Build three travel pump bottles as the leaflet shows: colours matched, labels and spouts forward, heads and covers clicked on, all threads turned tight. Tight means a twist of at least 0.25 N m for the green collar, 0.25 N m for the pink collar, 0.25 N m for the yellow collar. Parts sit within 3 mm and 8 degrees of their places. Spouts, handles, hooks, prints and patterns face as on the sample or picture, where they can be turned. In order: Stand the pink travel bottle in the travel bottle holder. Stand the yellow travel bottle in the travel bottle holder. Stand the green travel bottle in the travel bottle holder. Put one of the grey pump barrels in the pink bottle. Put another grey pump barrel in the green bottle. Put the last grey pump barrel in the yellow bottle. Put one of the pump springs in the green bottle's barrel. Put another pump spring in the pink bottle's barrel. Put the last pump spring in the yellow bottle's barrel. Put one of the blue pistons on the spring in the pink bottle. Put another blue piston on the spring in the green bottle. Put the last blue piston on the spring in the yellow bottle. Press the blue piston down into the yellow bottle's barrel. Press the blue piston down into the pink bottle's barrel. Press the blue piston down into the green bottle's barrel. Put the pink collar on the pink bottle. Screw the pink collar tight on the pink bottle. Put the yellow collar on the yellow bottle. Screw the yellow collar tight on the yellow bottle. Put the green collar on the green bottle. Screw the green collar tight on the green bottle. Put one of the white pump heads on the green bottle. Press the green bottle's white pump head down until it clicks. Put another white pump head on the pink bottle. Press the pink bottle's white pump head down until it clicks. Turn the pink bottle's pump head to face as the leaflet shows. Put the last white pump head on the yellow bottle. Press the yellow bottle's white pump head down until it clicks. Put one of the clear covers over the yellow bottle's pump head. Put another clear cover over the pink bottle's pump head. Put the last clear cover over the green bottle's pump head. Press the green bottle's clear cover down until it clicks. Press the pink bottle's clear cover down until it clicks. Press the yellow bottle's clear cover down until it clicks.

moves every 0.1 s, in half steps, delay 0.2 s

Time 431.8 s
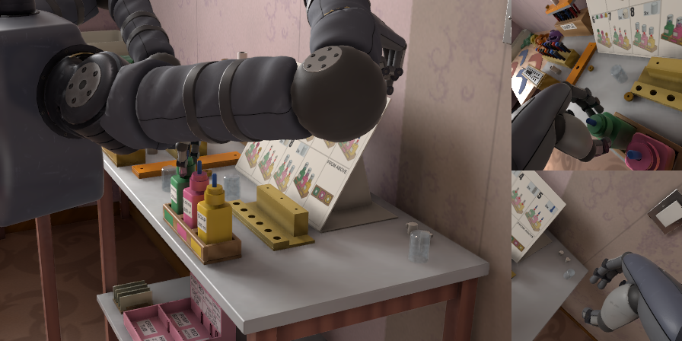C520 R540566523500600500578500562037t515521625i524573625m506573625r490540566l479539560e520543430 L467616584500600500488500401038t515480625i524427625m506427625r490460566l478461560e428538622

hold
L498498500
hold
L499500502500500498500
hold
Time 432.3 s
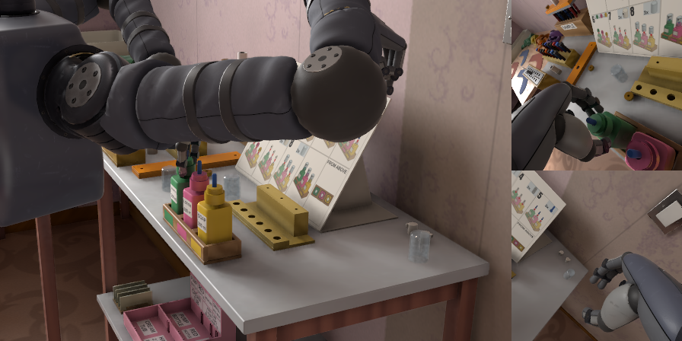C520 R540566523500600500578500562037t515521625i524573625m506573625r490540566l479539560e520543430 L467616584500600500488500401038t515480625i524427625m506427625r490460566l478461560e428538622

hold
hold
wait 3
L500498500500498500500
hold
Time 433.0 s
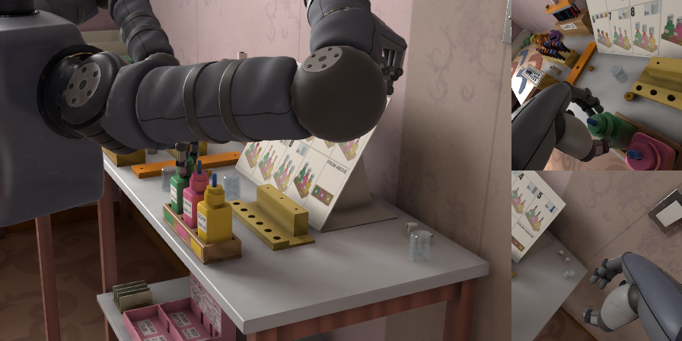C520 R540566523500600500578500562037t515521625i524573625m506573625r490540566l479539560e520543430 L467616584500600500488500401038t515480625i524427625m506427625r490460566l478461560e427538622

L502500500
hold
hold
hold
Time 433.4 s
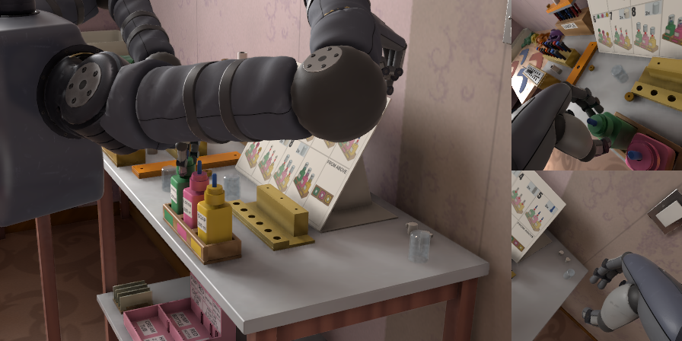C520 R540566523500600500578500562037t515521625i524573625m506573625r490540566l479539560e520543430 L467616584500600500489500401038t515480625i524427625m506427625r490460566l478461560e428538622

hold
hold
L498500499500502502500
hold
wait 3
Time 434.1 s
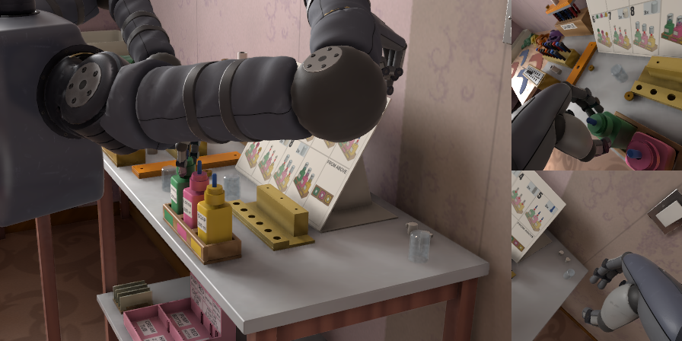C520 R540566523500600500578500562037t515521625i524573625m506573625r490540566l479539560e520543430 L467616584499600500488500401038t515480625i524427625m506427625r490460566l478461560e428538622

hold
hold
hold
L500500502500500498500
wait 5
L500500498
L500500498500498502500
hold
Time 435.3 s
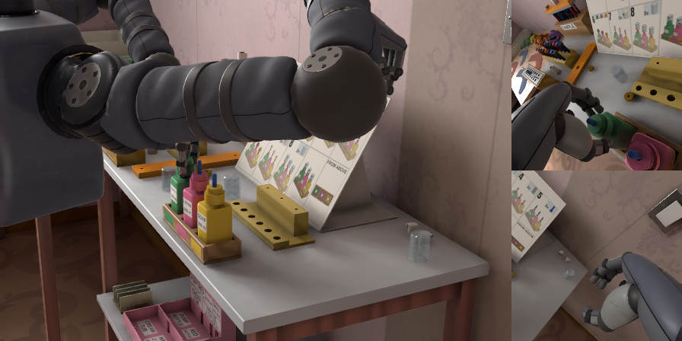C520 R540566523500600500578500562037t515521625i524573625m506573625r490540566l479539560e520543430 L467616584500600500488500401038t515480625i524427625m506427625r490460566l478461560e427538622

L500500500500500500500
hold
hold
hold
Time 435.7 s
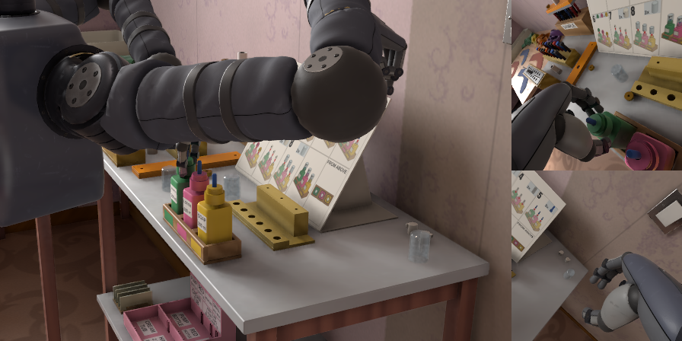C520 R541566523500600500578500562037t515521625i524573625m506573625r490540566l479539560e520543430 L467616584500600500489500401038t515480625i524427625m506427625r490460566l478461560e428538622

hold
hold
L500500502
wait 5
L498500500500502498500
hold
hold
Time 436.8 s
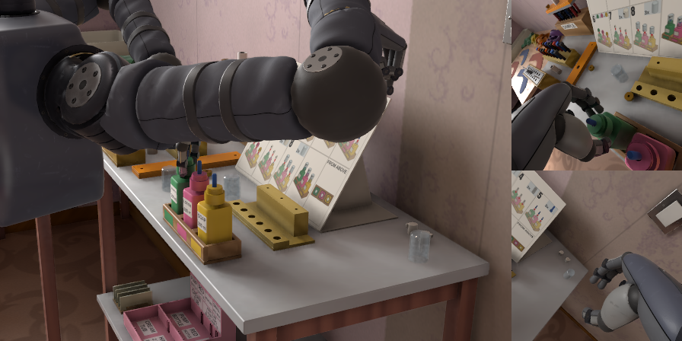C520 R540566523500600500578500562037t515521625i524573625m506573625r490540566l479539560e520543430 L467616584500600500489500401038t515480625i524427625m506427625r490460566l478461560e428538622

L500498498
hold
L500500500
hold
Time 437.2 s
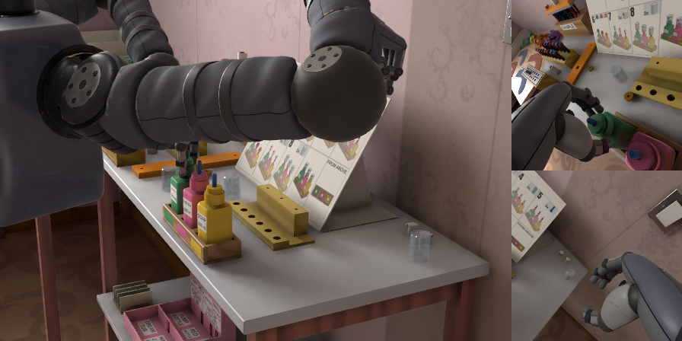C520 R540566523500600500578500562037t515521625i524573625m506573625r490540566l479539560e520543430 L467616584501600500488500401038t515480625i524427625m506427625r490460566l478461560e427538622

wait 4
L500500500
hold
hold
hold
L500500500500498502500
hold
hold
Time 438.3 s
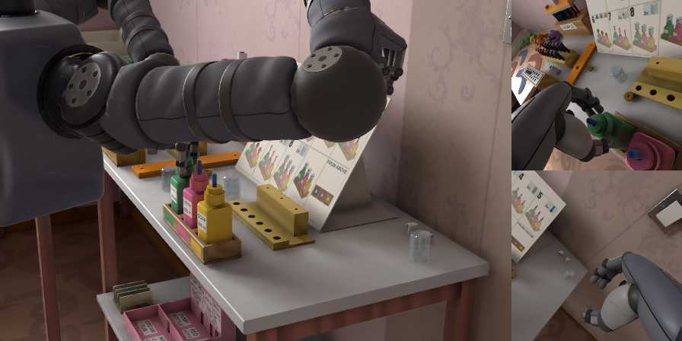C520 R540566523500600500578500562037t515521625i524573625m506573625r490540566l479539560e520543430 L467616584500600500488500401038t515480625i524427625m506427625r490460566l478461560e427538623

hold
hold
hold
L501498498
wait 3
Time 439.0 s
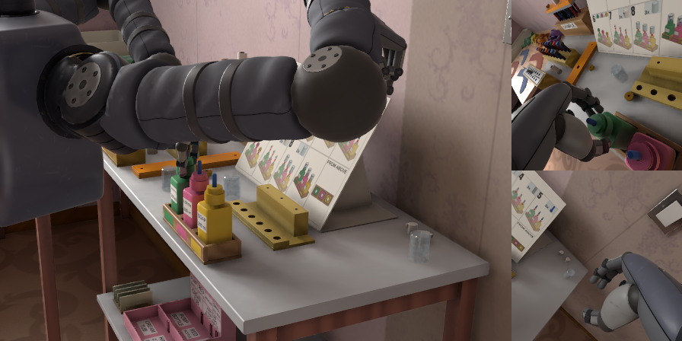C520 R540566523500600500578500562037t515521625i524573625m506573625r490540566l479539560e520543430 L467616584500600500489500401038t515480625i524427625m506427625r490460566l478461560e428538622

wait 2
L499500502502502500500
L499502502
L498502500500500498500
L498500500
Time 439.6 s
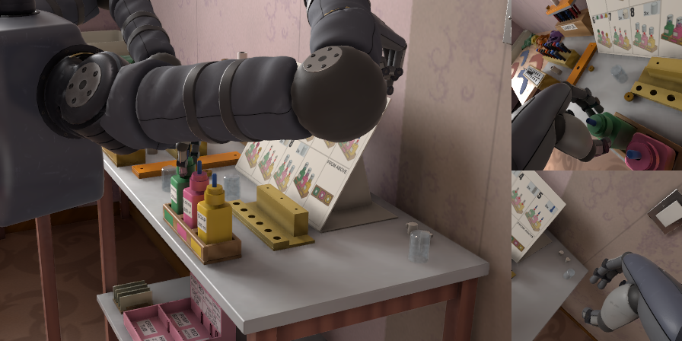C520 R540566523500600500578500562037t515521625i524573625m506573625r490540566l479539560e520543430 L467616584500600501488501401038t515480625i524427625m506427625r490460566l478461560e428538622

hold
hold
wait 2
L500500500500500502500
L500500498
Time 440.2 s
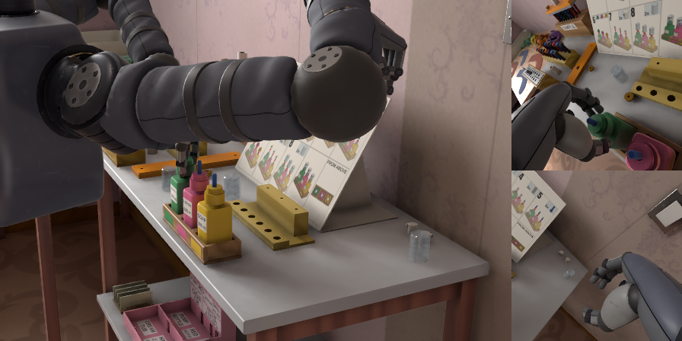C520 R540566523500600500578500562037t515521625i524573625m506573625r490540566l479539560e520543430 L467616584501600500488500401038t515480625i524427625m506427625r490460566l478461560e427538622

hold
hold
L500500500
hold
hold
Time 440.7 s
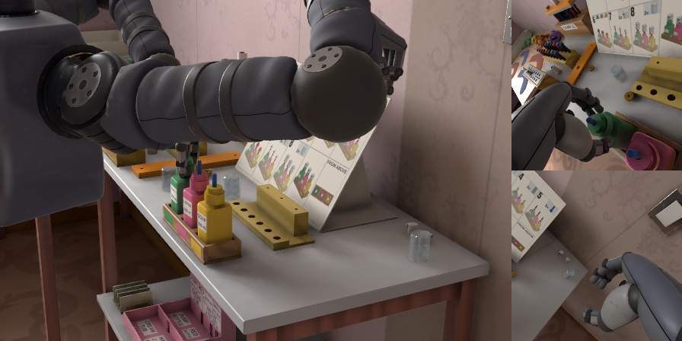C520 R540566523500600500578500562037t515521625i524573625m506573625r490540566l479539560e520543430 L467616584500600500488500401038t515480625i524427625m506427625r490460566l478461560e428538622

hold
hold
L500500500498500500500
L500500502
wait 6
L500498498501500498500
hold
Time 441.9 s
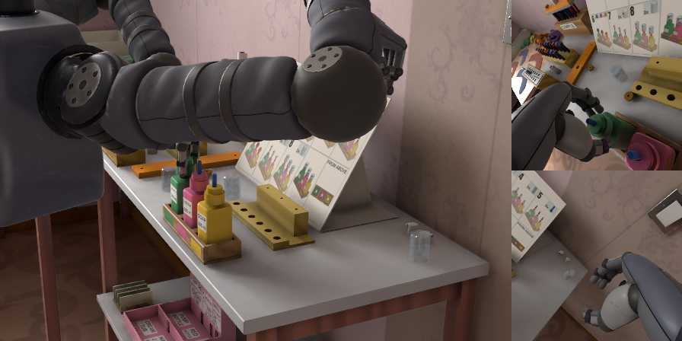C520 R540566523500600500578500562037t515521625i524573625m506573625r490540566l479539560e520543430 L467616584500600500488500401038t515480625i524427625m506427625r490460566l478461560e427538622

hold
hold
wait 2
L498500500499498502500
L498502500
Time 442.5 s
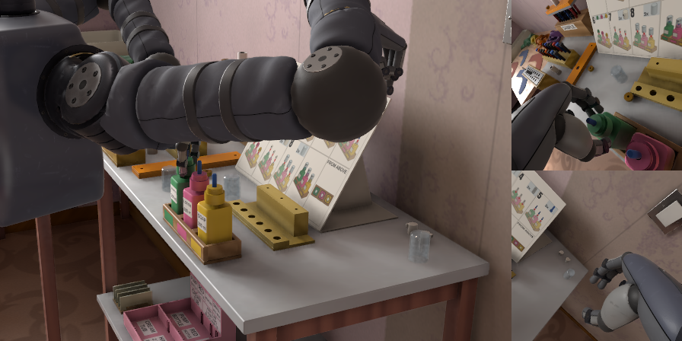C520 R540566523500600500578500562037t515521625i524573625m506573625r490540566l479539560e520543430 L467616584501600500488500401038t515480625i524427625m506427625r490460566l478461560e428538622

hold
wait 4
L500498502
L500498502501502498500
hold
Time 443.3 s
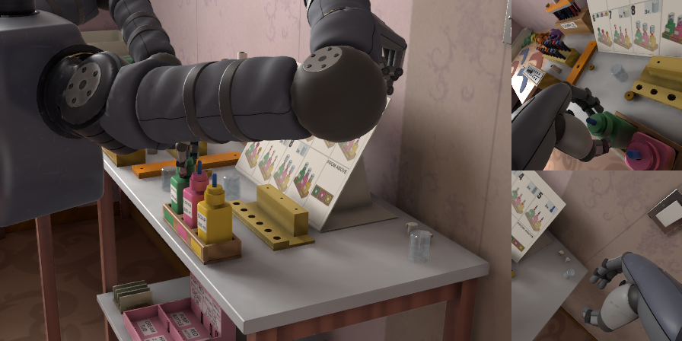C520 R540566523500600500578500562037t515521625i524573625m506573625r490540566l479539560e520543430 L467616584499600500489500401038t515480625i524427625m506427625r490460566l478461560e428538622

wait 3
L500500498
L500500498499500502500
hold
hold
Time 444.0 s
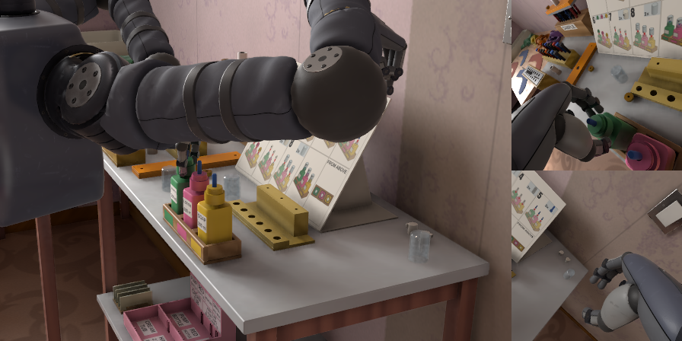C520 R540566523500600500578500562037t515521625i524573625m506573625r490540566l479539560e520543430 L467616584501600500488500401038t515480625i524427625m506427625r490460566l478461560e428538622

hold
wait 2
L500500500502500500500
hold
hold
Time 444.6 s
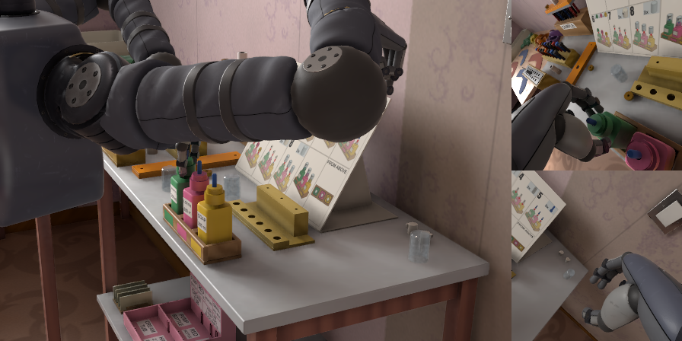C520 R540566523500600500578500562037t515521625i524573625m506573625r490540566l479539560e520543430 L467616584500600500488500401038t515480625i524427625m506427625r490460566l478461560e428538622

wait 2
L498500500500498498500
hold
L500502502
hold
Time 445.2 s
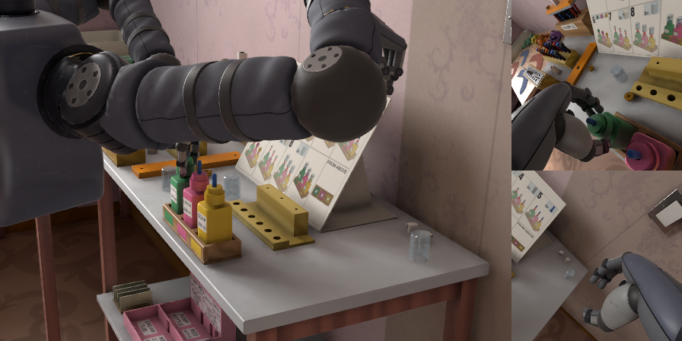C520 R540566523500600500578500562037t515521625i524573625m506573625r490540566l479539560e520543430 L467616584500600500489500401038t515480625i524427625m506427625r490460566l478461560e428538622

L500500500
hold
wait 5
L500498498498502500500
hold
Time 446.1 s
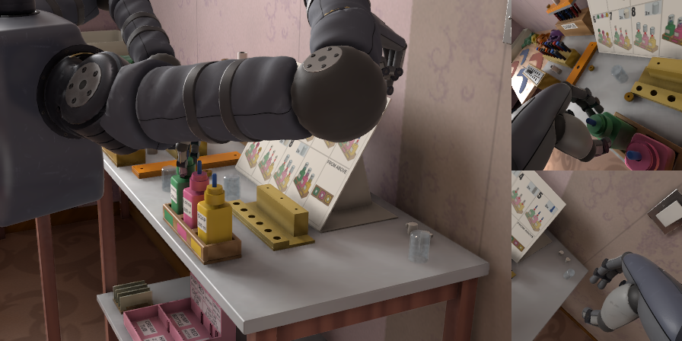C520 R540566523500600500578500562037t515521625i524573625m506573625r490540566l479539560e520543430 L467616584500600500489500401038t515480625i524427625m506427625r490460566l478461560e428538622

hold
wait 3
L499500502502500501500
hold
hold
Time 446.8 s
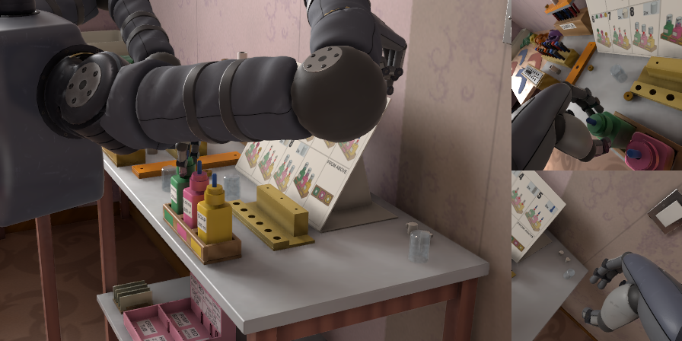C520 R540566523500600500578500562037t515521625i524573625m506573625r490540566l479539560e520543430 L467616584500600500488500401038t515480625i524427625m506427625r490460566l478461560e428538622

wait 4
L500502500
hold
L500500500
hold
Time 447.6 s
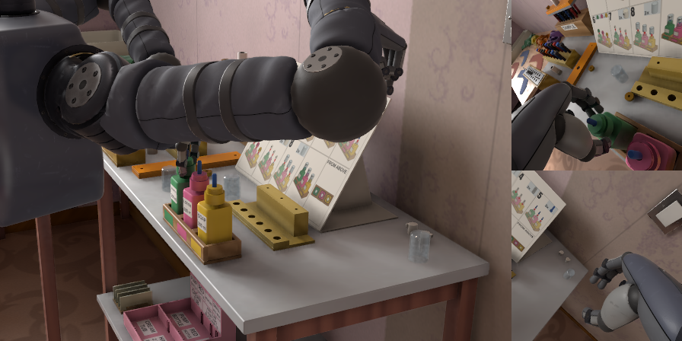C520 R540566523500600500578500562037t515521625i524573625m506573625r490540566l479539560e520543430 L467616584500600500488500401038t515480625i524427625m506427625r490460566l478461560e428538622

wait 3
L500500498500498498500
L500498498
Le500492498
hold
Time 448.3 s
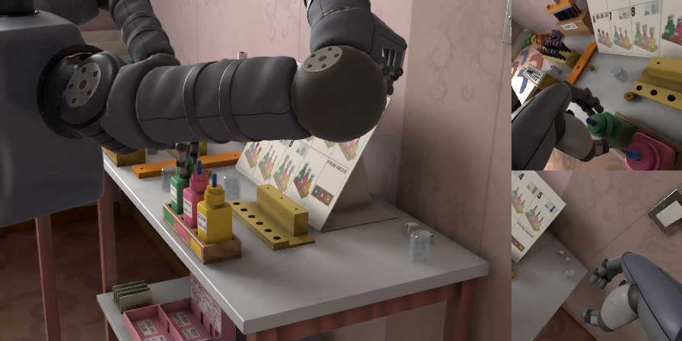C520 R540566523500600500578500562037t515521625i524573625m506573625r490540566l479539560e520543430 L467616584500600500489500401038t515480625i524427625m506427625r490460566l478461560e428538622

L500500500
L500500500498500500500
hold
hold
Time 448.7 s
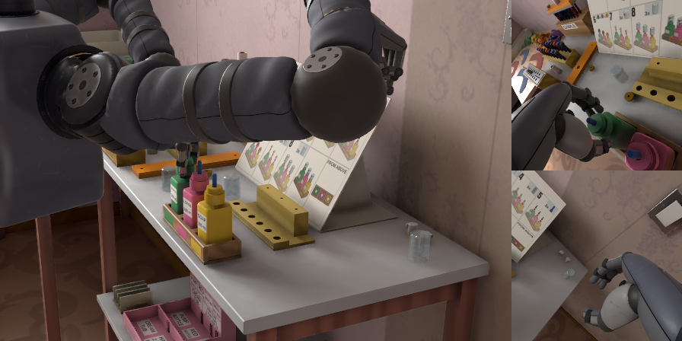C520 R540566523500600500578500562037t515521625i524573625m506573625r490540566l479539560e520543430 L467616584500600500489500401038t515480625i524427625m506427625r490460566l478461560e428537622

hold
hold
L500502500502502500500
L499502502
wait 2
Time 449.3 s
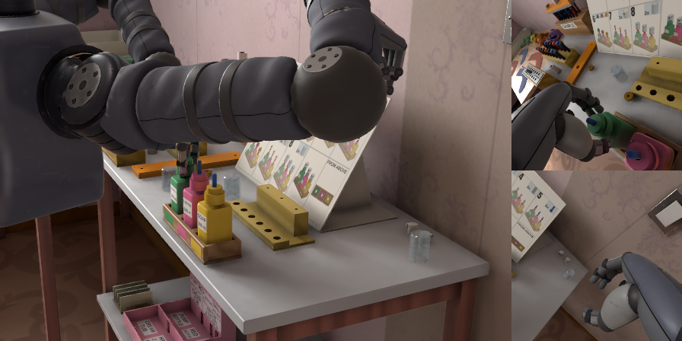C520 R540566523500600500578500562037t515521625i524573625m506573625r490540566l479539560e520543430 L467616584500600500489500401038t515480625i524427625m506427625r490460566l478461560e428537622

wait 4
L501498498
hold
L500500500
hold
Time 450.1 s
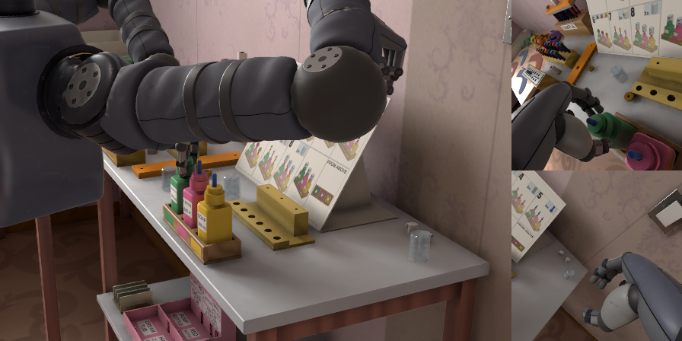C520 R540566523500600500578500562037t515521625i524573625m506573625r490540566l479539560e520543430 L467616584500600500488500401038t515480625i524427625m506427625r490460566l478461560e428537622

L498500500499500502500
hold
L500500500500500500500
hold
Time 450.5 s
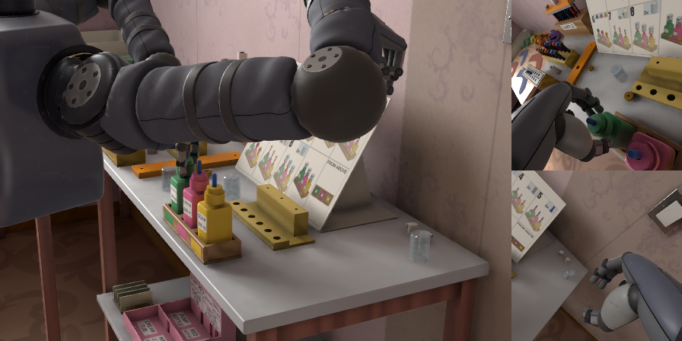C520 R540566523500600500578500562037t515521625i524573625m506573625r490540566l479539560e520543430 L467616584500600500488500401038t515480625i524427625m506427625r490460566l478461560e428537622

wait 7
L500500500501498498500
hold
L498500500500500500500
hold
hold
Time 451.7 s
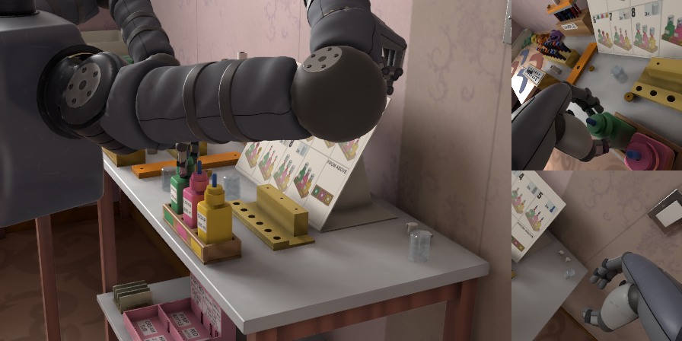C520 R540566523500600500578500562037t515521625i524573625m506573625r490540566l479539560e520543430 L467616584501600500489501401038t515480625i524427625m506427625r490460566l478461560e428538622

hold
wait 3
L502500501
hold
L500500500
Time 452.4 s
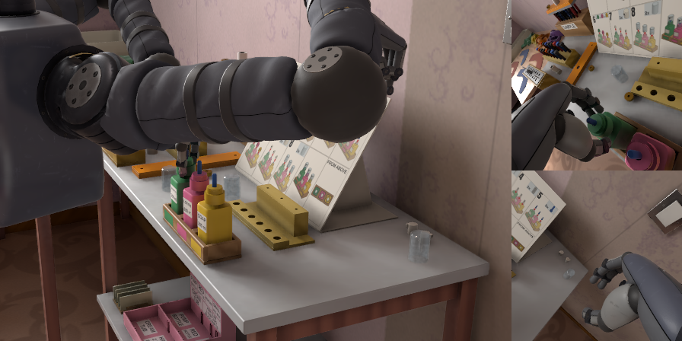C520 R540566523500600500578500562037t515521625i524573625m506573625r490540566l479539560e520543430 L467616584500600500489500401038t515480625i524427625m506427625r490460566l478461560e428538622

hold
hold
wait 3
L498500499499500502500
hold
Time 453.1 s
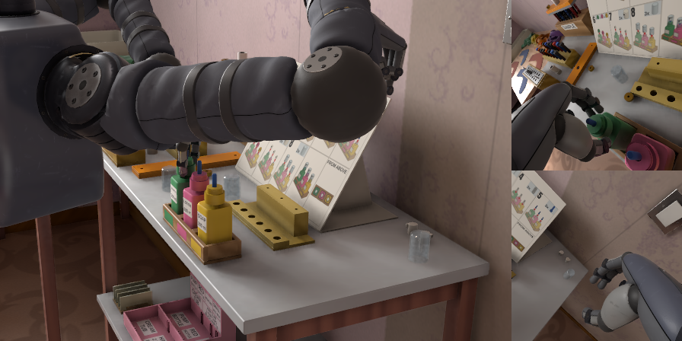C520 R540566523500600500578500562037t515521625i524573625m506573625r490540566l479539560e520543430 L467616584500600500489500401038t515480625i524427625m506427625r490460566l478461560e428538622

hold
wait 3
L500500500500502498500
L500500502501502498500
hold
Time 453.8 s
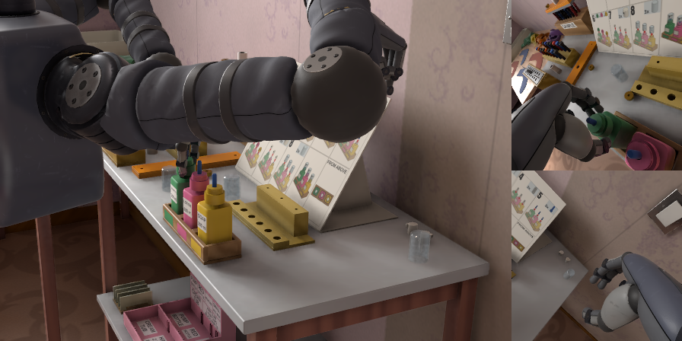C520 R540566523500600500578500562037t515521625i524573625m506573625r490540566l479539560e520543430 L467616584500600500489500401038t515480625i524427625m506427625r490460566l478461560e428538622

L500498500
hold
hold
hold
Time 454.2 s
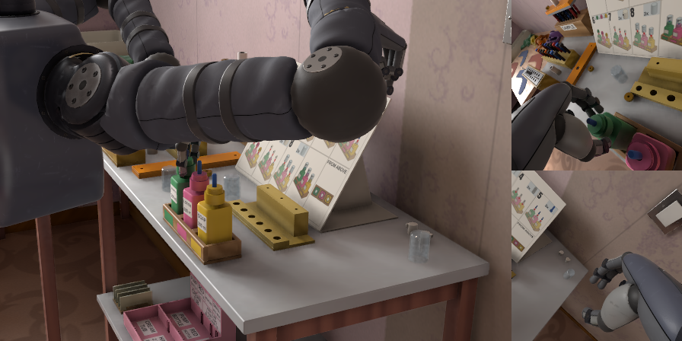C520 R540566523500600500578500562037t515521625i524573625m506573625r490540566l479539560e520543430 L467616584500600500488500401038t515480625i524427625m506427625r490460566l478461560e427538622

hold
hold
L500502498498498500500
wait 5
L499498502
L499498502502502501500
hold
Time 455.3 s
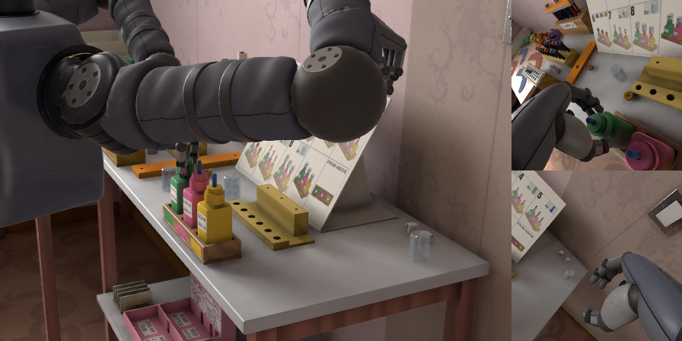C520 R540566523500600500578500562037t515521625i524573625m506573625r490540566l479539560e520543430 L467616584500600499489499401038t515480625i524427625m506427625r490460566l478461560e428538622

hold
hold
hold
L500500500
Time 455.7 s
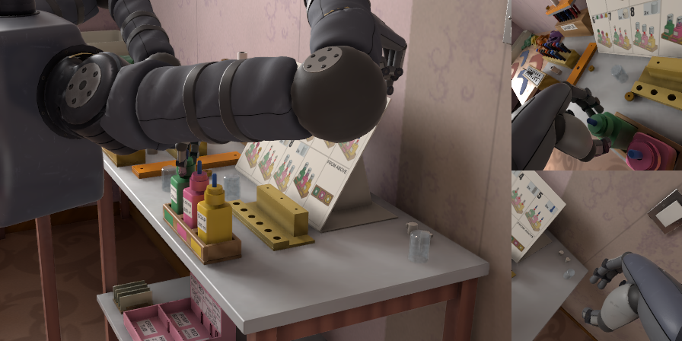C520 R540566523500600500578500562037t515521625i524573625m506573625r490540566l479539560e520543430 L467616584500600500488500401038t515480625i524427625m506427625r490460566l478461560e428537622

L502500500500498498500
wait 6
L498502499499502502500
hold
L500500500500500500500
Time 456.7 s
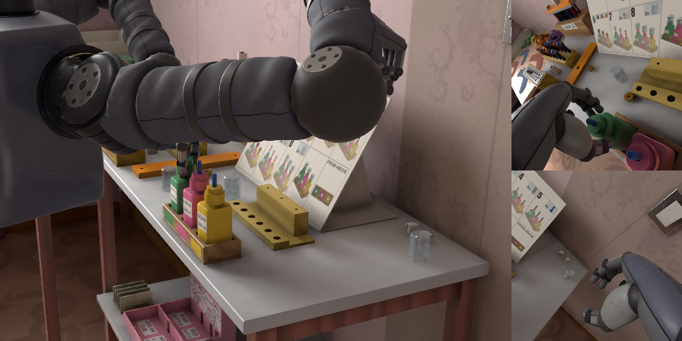C520 R540566523500600500578500562037t515521625i524573625m506573625r490540566l479539560e520543430 L467616584500600500489500401038t515480625i524427625m506427625r490460566l478461560e428538622

hold
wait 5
L498498500
hold
hold
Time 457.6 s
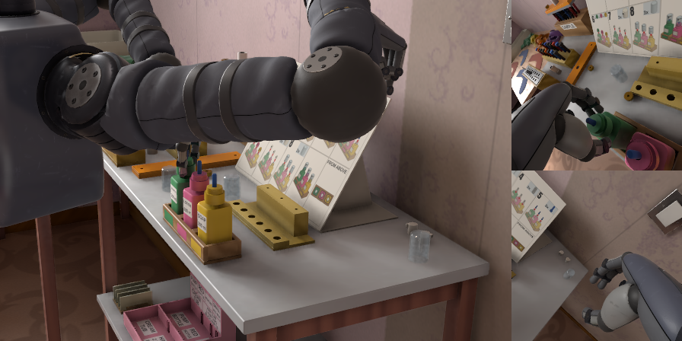C520 R540566523500600500578500562037t515521625i524573625m506573625r490540566l479539560e520543430 L467616584500600500488500401038t515480625i524427625m506427625r490460566l478461560e428538622

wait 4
L500502502
hold
L500500500
L500500498500500498500
hold
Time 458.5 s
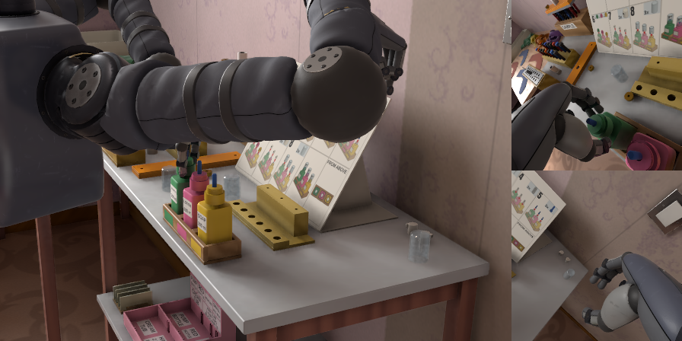C520 R540566523500600500578500562037t515521625i524573625m506573625r490540566l479539560e520543430 L467616584500600500488500401038t515480625i524427625m506427625r490460566l478461560e427538622

L500500500
hold
hold
hold
hold
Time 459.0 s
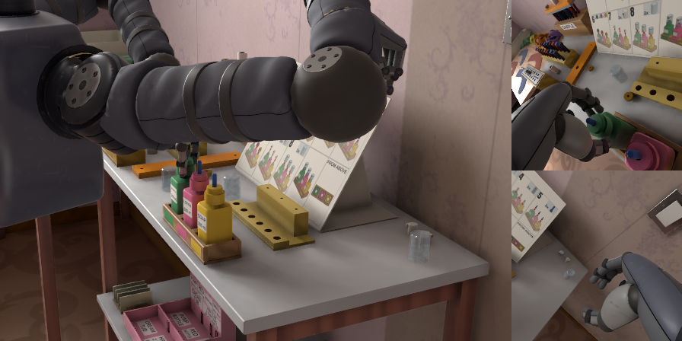C520 R540566523500600500578500562037t515521625i524573625m506573625r490540566l479539560e520543430 L467616584500600500488500401038t515480625i524427625m506427625r490460566l478461560e427538622

L500498500500498502500
hold
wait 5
L498500500501502498500
hold
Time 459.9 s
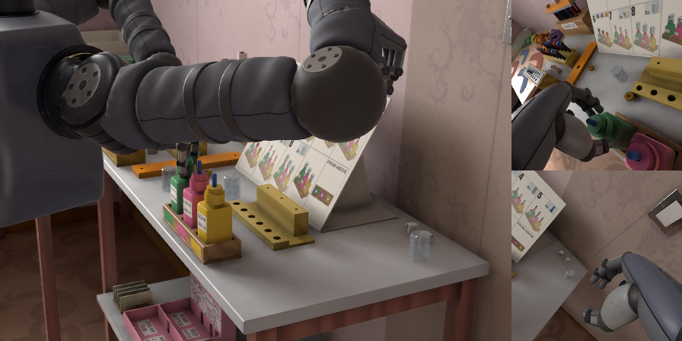C520 R540566523500600500578500562037t515521625i524573625m506573625r490540566l479539560e520543430 L467616584500600500489500401038t515480625i524427625m506427625r490460566l478461560e428538622

hold
L500500500
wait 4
L500500498499500502500
hold
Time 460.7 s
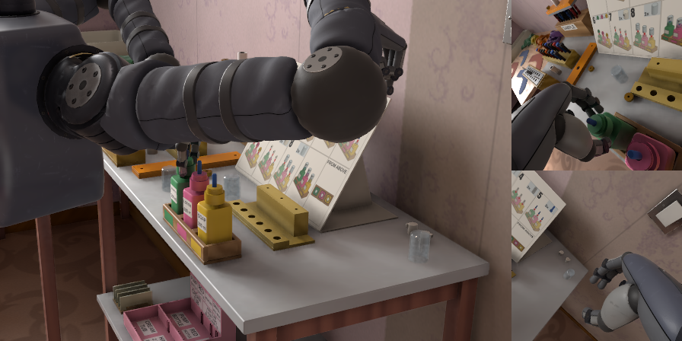C520 R540566523500600500578500562037t515521625i524573625m506573625r490540566l479539560e520543430 L467616584501600501488501401038t515480625i524427625m506427625r490460566l478461560e428538622

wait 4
L500500502
hold
hold
hold
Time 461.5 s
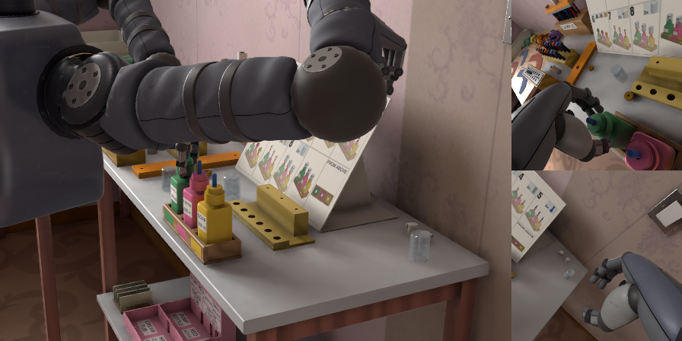C520 R540566523500600500578500562037t515521625i524573625m506573625r490540566l479539560e520543430 L467616584500600500488500401038t515480625i524427625m506427625r490460566l478461560e428538622

hold
hold
L498500500500498500500
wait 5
L500500500500502498500
hold
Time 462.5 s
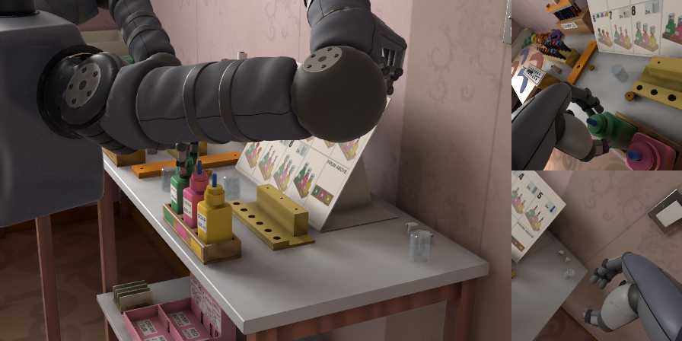C520 R540566523500600500578500562037t515521625i524573625m506573625r490540566l479539560e520543430 L467616584500600500489500401038t515480625i524427625m506427625r490460566l478461560e428538622

L500500500
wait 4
L500498498
L500498498502500501500
hold
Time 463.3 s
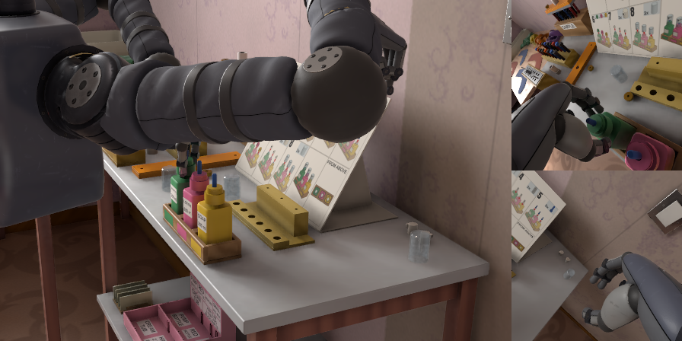C520 R540566523500600500578500562037t515521625i524573625m506573625r490540566l479539560e520543430 L467616584500600500488500401038t515480625i524427625m506427625r490460566l478461560e427538622

hold
hold
hold
L500500502
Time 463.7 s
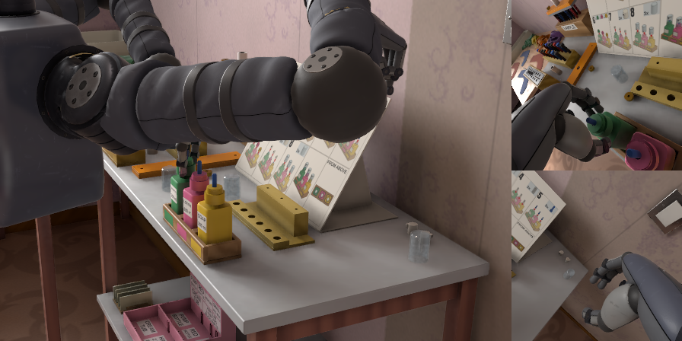C520 R540566523500600500578500562037t515521625i524573625m506573625r490540566l479539560e520543430 L467616584500600501488501401038t515480625i524427625m506427625r490460566l478461560e428538622

L500500502498500499500
hold
hold
hold
hold
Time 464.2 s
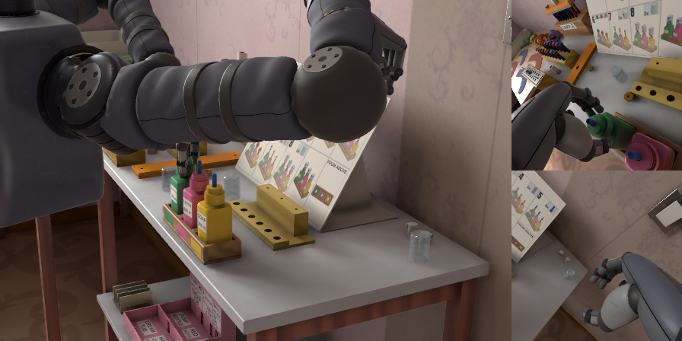C520 R540566523500600500578500562037t515521625i524573625m506573625r490540566l479539560e520543430 L467616584500600500488500401038t515480625i524427625m506427625r490460566l478461560e427538622

hold
L498502500
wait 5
L500498498500498502500
hold
hold
